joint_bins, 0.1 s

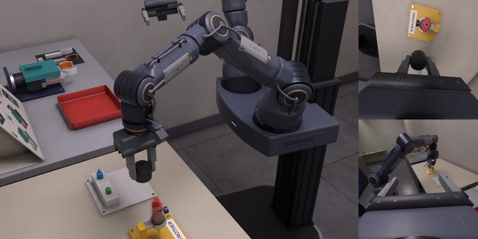R joints 14 0 1 114 62 84 66, 365 -115 347, 11 98 -14, 99 -12 -6, 110. L joints -14 57 -76 54 40 87 67, 577 400 159, 0 -1 -100, 96 29 0, 42. Torso joints 515. Camera 710 1176 791, -24 -81 -53, -95 30 -2

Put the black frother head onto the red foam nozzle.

128 128 128 128 128 128 128 255 139 128 128 120 131 132 145 86 128
